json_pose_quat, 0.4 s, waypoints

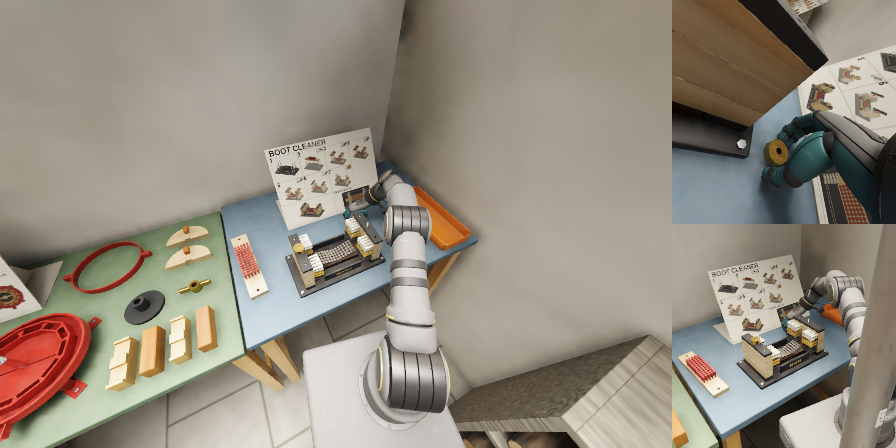R 589 -77 15, 0 0 -100, 31 95 0, 40, tips 13 13 105, 21 67 105, 5 65 105. Base. Camera 17 140 658, 66 -16 -74, -23 -97 0
{"arm": {"position": [0.589, -0.077, 0.015], "rotation": [0.001, -0.157, -0.988, -0.001], "gripper": 0.040, "thumb": [0.013, 0.013, 0.105], "index": [0.021, 0.067, 0.105], "middle": [0.005, 0.065, 0.105]}, "base": [0.000, 0.000, 0.000]}

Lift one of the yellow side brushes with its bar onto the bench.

{"arm": {"position": [0.589, -0.077, 0.021], "gripper": 0.045, "thumb": [0.013, 0.011, 0.105], "index": [0.020, 0.068, 0.105], "middle": [0.005, 0.068, 0.105]}}
